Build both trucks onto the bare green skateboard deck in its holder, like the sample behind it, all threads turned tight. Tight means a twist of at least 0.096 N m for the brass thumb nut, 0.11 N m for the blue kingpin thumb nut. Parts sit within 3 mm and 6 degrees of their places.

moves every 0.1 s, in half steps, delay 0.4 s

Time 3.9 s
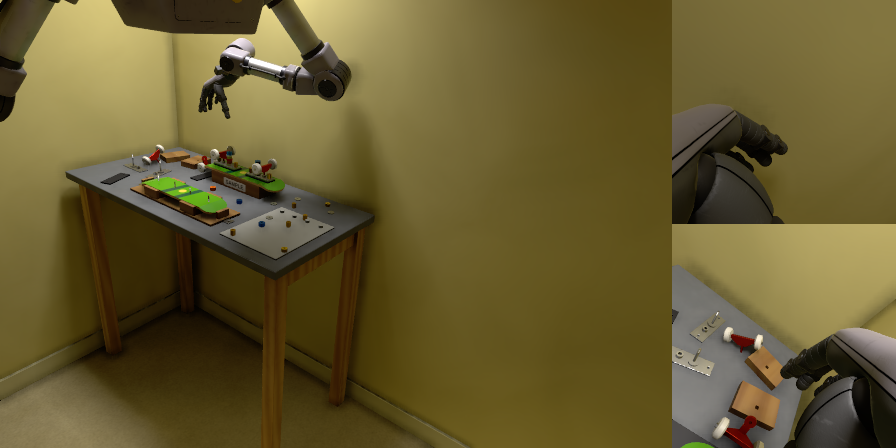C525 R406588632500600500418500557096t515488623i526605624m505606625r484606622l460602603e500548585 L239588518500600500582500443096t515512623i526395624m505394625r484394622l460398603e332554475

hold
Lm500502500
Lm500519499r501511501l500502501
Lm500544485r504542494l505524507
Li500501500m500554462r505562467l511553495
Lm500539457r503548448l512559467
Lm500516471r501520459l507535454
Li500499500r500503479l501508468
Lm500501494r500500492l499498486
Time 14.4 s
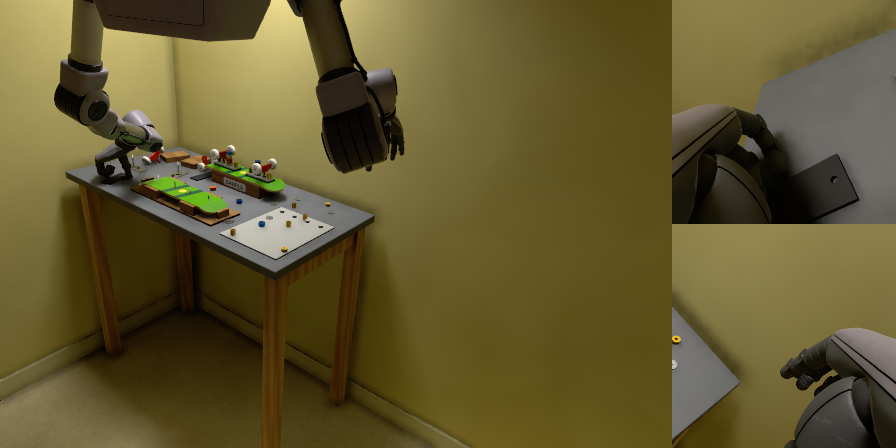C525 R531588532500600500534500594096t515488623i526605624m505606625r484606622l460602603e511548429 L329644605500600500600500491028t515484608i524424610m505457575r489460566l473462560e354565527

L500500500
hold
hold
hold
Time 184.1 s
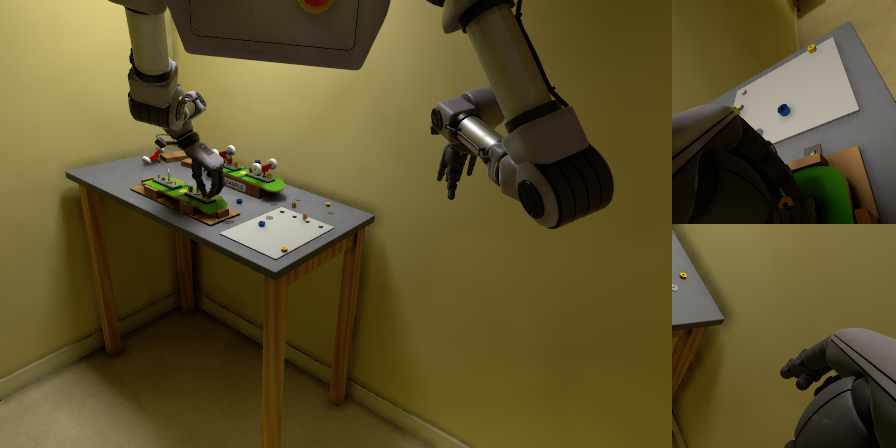C525 R570588496500600500509500600096t515488623i526605624m505606625r484606622l460602603e577548391 L419627553501600501403500526005t515463624i521444625m505443625r488457556l472460550e412553489

hold
hold
hold
L502500498t501486496i500506498m500505498
L503502496498490500500t500494498i500502499m500502499
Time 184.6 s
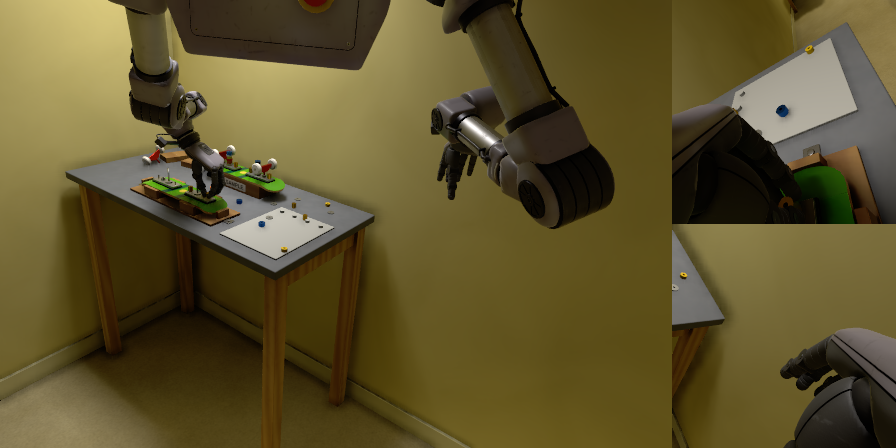C525 R570588496500600500509500600096t515488623i526605624m505606625r484606622l460602603e577548391 L419627553500600500404500527005t515463624i521444625m505443625r488457556l472460550e412553490

L502502498498450500500t500500499i500499500m500499500
L502502500500408502500t500501500
L500500498500382500500i500499500m500499500
L502498500502374500500t501500500i500499500m500499500
L502498500502374498500t501501500i500498500m500498500
L502498500502374498500t500503500i500496500m500497500
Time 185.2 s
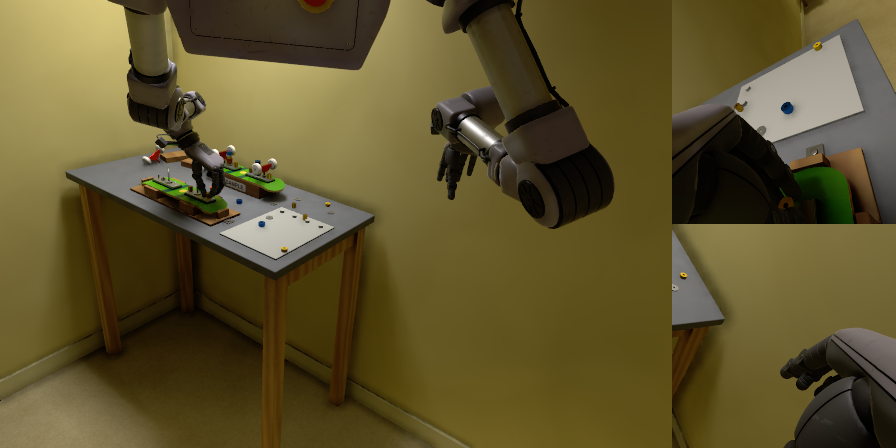C525 R570588496500600500509500600096t515488623i526605624m505606625r484606622l460602603e577548391 L419627553500600499400500506008t514465624i521443625m505442625r488457556l472460550e409558480

L502498500502374500500i500497500
L501496504504384501500m500499500r500501502l500501502
L504496503504422501500r500501505l501502505
Lr500501505l501502505
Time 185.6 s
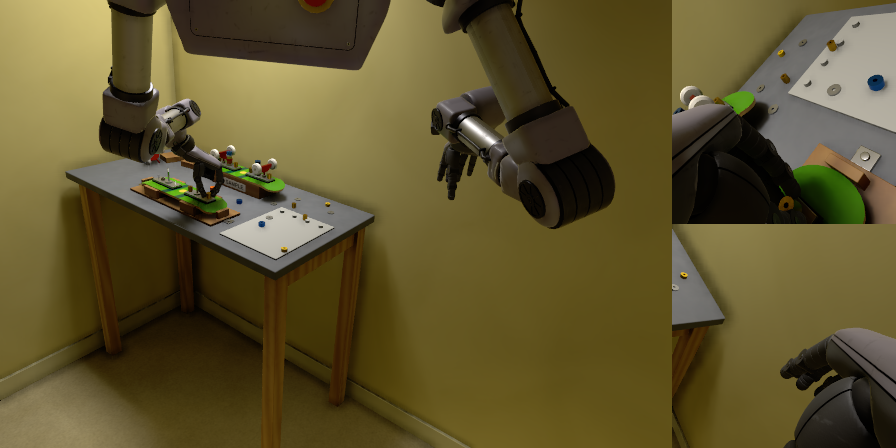C525 R570588496500600500509500600096t515488623i526605624m505606625r484606622l460602603e577548391 L419627553500600499431499428011t515466625i522441625m505439625r488457556l472460550e411566457

L498498502502494502500r500501505l500501505
Lr500501505l500500504
Lr500502504l500500503
Lt500497500i500501500m500502500r500501503l500500502
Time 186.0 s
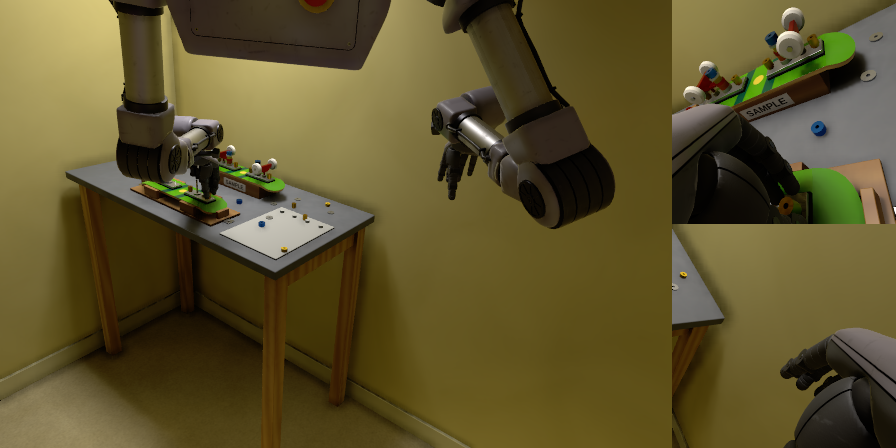C525 R571588496500600500509500600096t515488623i526605624m505606625r484606622l460602603e577548391 L420627553501600500487500401015t515468625i522438625m505437625r488458558l473461553e421568450

Lt500494500i500504500m500505500
L500500500500502500500t500494500i500504500m500505500
Lt500494500i500505500m500506500
L500500502500510500500t500499499i500505500m500500499
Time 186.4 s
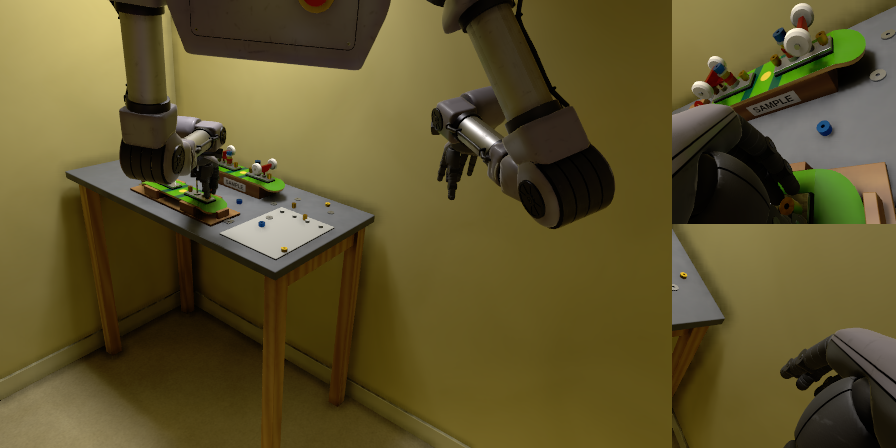C525 R570588496500600500509500600096t515488623i526605624m505606625r484606622l460602603e577548391 L420627553500600500490500401015t515468625i522438625m505438625r489459565l473462558e422569449

L500502500498548502500t501494498i500501499m500503498
L498504498498592502500t501488496i500503498m500505497r500500498l500500499
L496500499500616500500t502483494i500505497m500508497r500500497l500500497
L498500500500622498500t501482494i499507498m500509497r500500497
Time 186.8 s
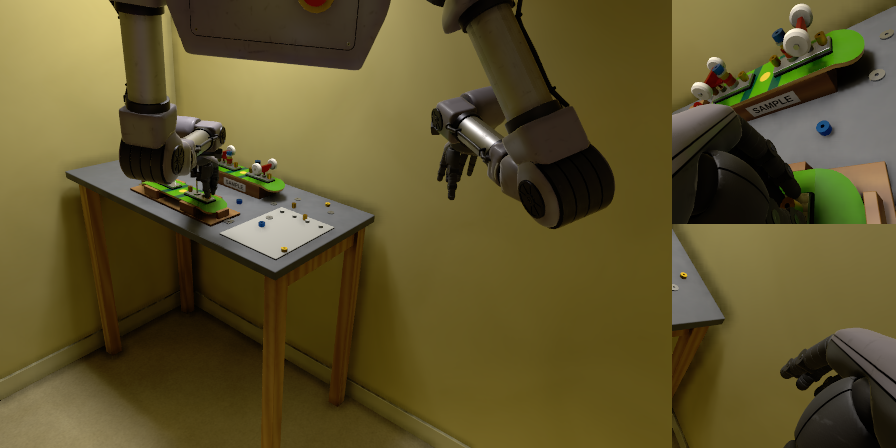C525 R570588496500600500509500600096t515488623i526605624m505606625r484606622l460602603e577548391 L419627553500600500489500401008t515464625i521442625m505441626r489460566l473462559e422569449

L498500502500624498500t501483494r500500497l500500498
L498500502498624498500r500500497l500500498
L500500502498624498500i499508497r500500497l500500498
L500500502498616498500
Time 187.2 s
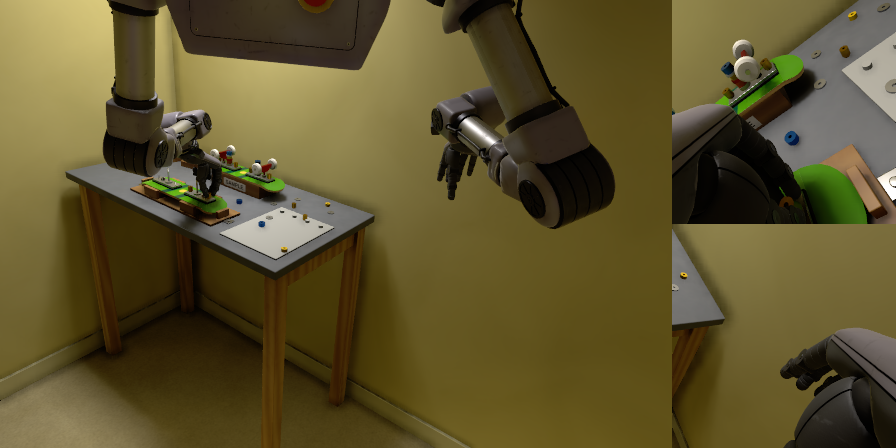C525 R570588496500600500509500600096t515488623i526605624m505606625r484606622l460602603e577548391 L419627553499600500432499426005t515462624i521443625m505442625r489460564l473462557e409565460

L502498500498576498500r500499497l500499498
L502498498498532500500
hold
Lt500485495i500506498m500507497r500499498l500499498
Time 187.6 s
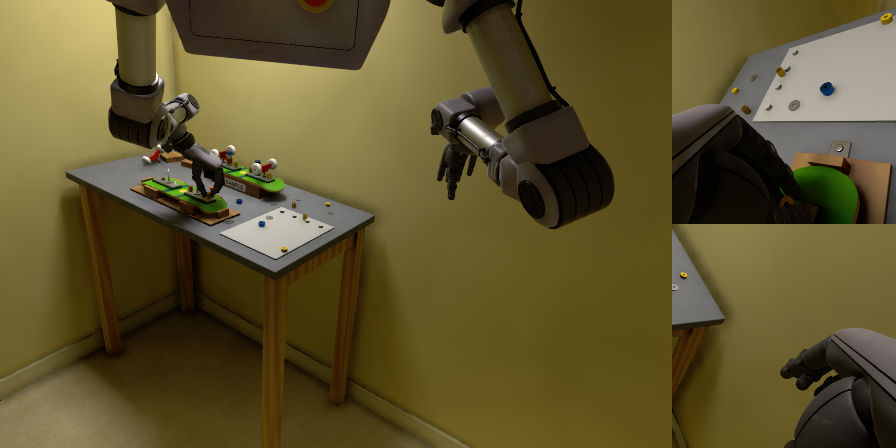C525 R570588496500600500509500600096t515488623i526605624m505606625r484606622l460602603e577548391 L419627553500600501400500503005t515462625i521443625m505442626r489460560l473462555e410555485

Lt500488496i500505498m500505497r500499499
L502500500t500496499i500502499m500502499l500501500
L502500500500490500500t501500500i500499500m500499500r500501501l500501501
L502500500500450500500
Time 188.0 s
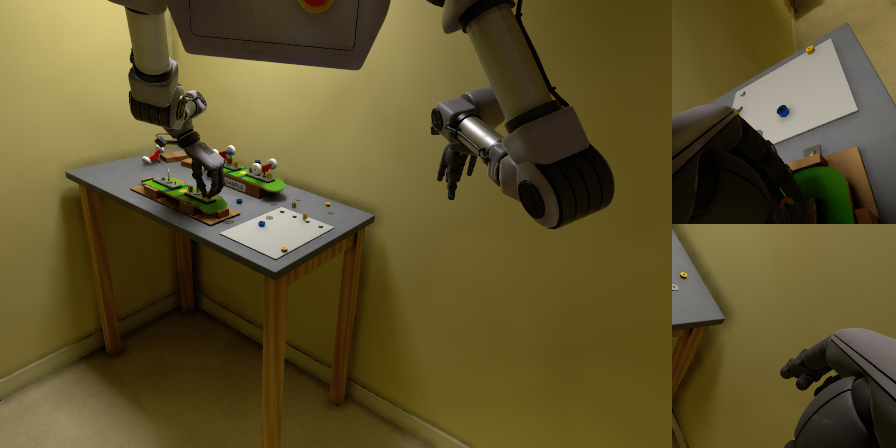C525 R570588496500600500509500600096t515488623i526605624m505606625r484606622l460602603e577548391 L419627553500600500404500527005t515463625i521443625m505442626r488459558l473461553e412553489

L502502500500408502500t500500499i500499500m500499500l500500501
L502502498500386500500t499500499i500499500m500499500
L504500499502378498500t500502500i500497500m500497500
L502498500502378498500t500503500i500496500m500496500
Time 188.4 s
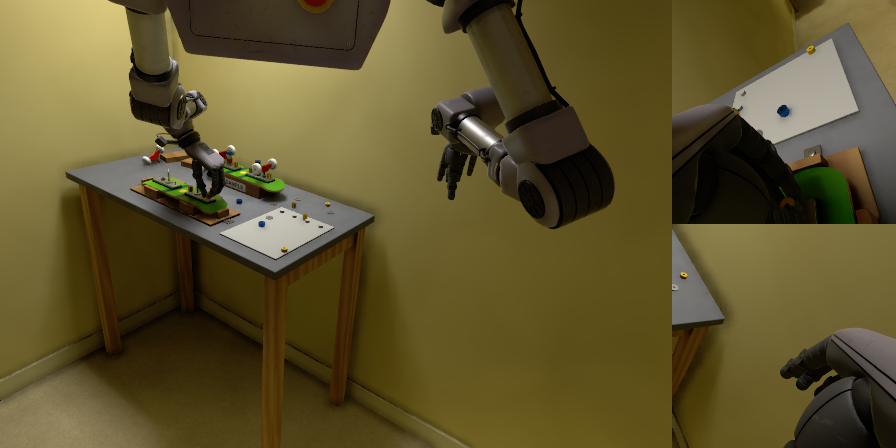C525 R570588496500600500509500600096t515488623i526605624m505606625r484606622l460602603e577548391 L419627553500600500403500524007t515465625i521443625m505442626r488458557l473462552e412553489

L502500500502376500500i500498500
L502500502502376500500m500499500r500501503l500500502
L502498500502384500500r500501506l500501504
L502498502504424501500r500501506l500501504
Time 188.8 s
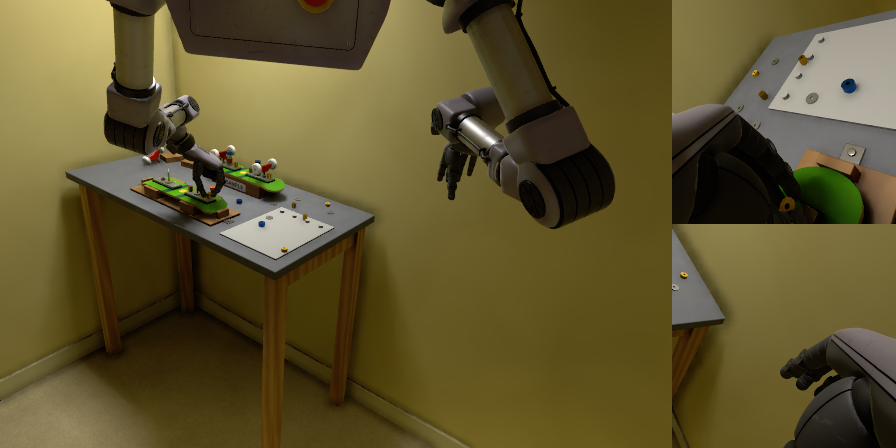C525 R570588496500600500509500600096t515488623i526605624m505606625r484606622l460602603e577548391 L419627553500600499417499445012t515467625i522440625m505439626r488459557l473462553e408564462

L500498502504468503500r500500505l500500503
Ll500500502
hold
Lt500497500i500501500m500503500r500500501l500500501
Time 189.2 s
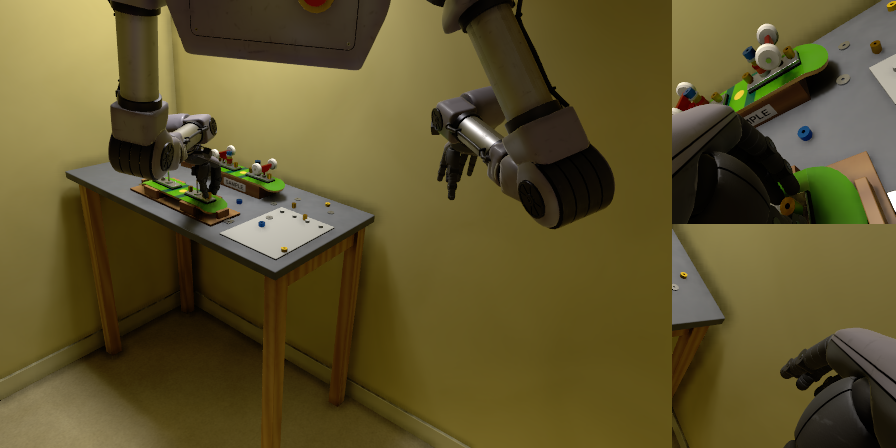C525 R571588496500600500509500600096t515488623i526605624m505606625r484606622l460602603e577548391 L420627553501600499483499401016t515469625i522438625m505437626r489460562l473462556e421568450

Lt500494500i500504500m500506500
L500502500i500504500
L500502500498502500500t500494499i500505500m500506499
L500502500498510500500t500500499i500505500m500501499
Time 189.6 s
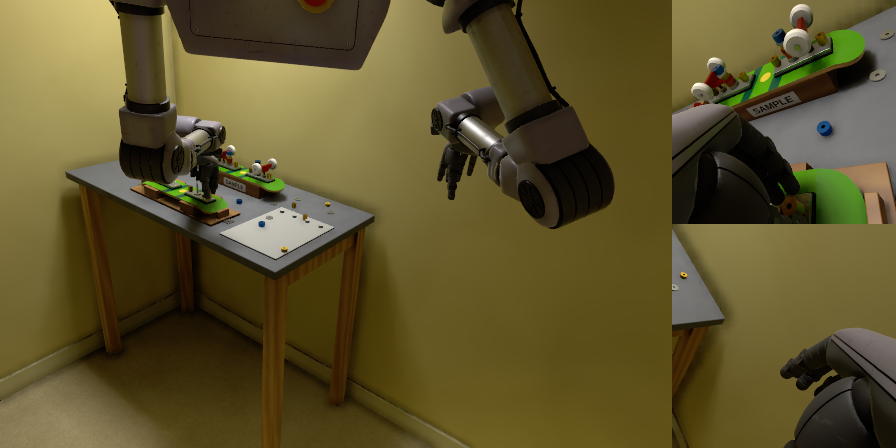C525 R570588496500600500509500600096t515488623i526605624m505606625r484606622l460602603e577548391 L419627553500600500489500401016t515469625i522438625m505437626r489460565l473463559e422569450

L500502500500548500500t501493498i500502499m500503498
L498502498500590500500t501486496i500504498m500505498r500500497l500500498
L498500500500618500500t502484495i500504498m500507497
L500500500500622500500t501485495i499507498m500508497r500500497l500500497
